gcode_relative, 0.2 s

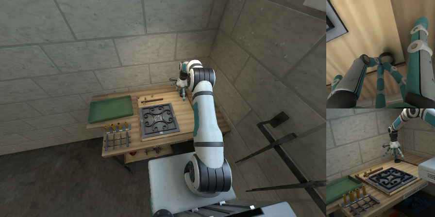R 744 -123 82, 0 1 -100, 27 -96 -1, 8, tips 0 -11 145, 104 -34 137, 8 11 146, -7 10 145, -109 -35 132. Base. Camera 17 172 855, 59 -11 -80, -18 -98 0

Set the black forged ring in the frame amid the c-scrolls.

G91 G1 X2.1 Y-5.4 Z-4.0 A0.0 B0.0 C0.4 S14.0
